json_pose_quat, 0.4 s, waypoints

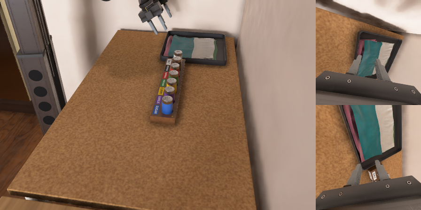R 483 36 135, 48 -15 -87, 83 -24 50, 40. L 534 207 134, 48 -14 -86, 83 -25 50, 40. Base. Camera 312 -1279 677, 9 79 -61, 99 -12 0
{"right": {"position": [0.483, 0.036, 0.135], "rotation": [0.209, 0.773, 0.578, 0.153], "gripper": 0.040}, "left": {"position": [0.534, 0.207, 0.134], "rotation": [0.209, 0.774, 0.578, 0.155], "gripper": 0.040}, "base": [0.000, 0.000, 0.000]}

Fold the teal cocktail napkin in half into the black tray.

{"right": {"position": [0.480, 0.036, 0.137], "rotation": [0.211, 0.773, 0.578, 0.155]}, "left": {"position": [0.531, 0.207, 0.136], "rotation": [0.210, 0.774, 0.577, 0.157]}, "base": [-0.078, 0.000, -0.002]}
